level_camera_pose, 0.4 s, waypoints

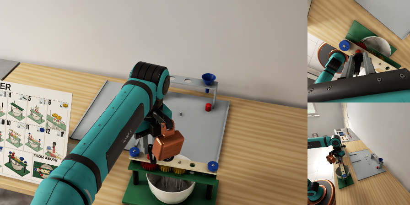R -10 758 752, 0 100 0, 86 0 52, 24. Base. Camera 1801, 0 62 78, 100 0 0
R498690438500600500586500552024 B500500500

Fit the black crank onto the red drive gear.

R497691438500600500586500552019
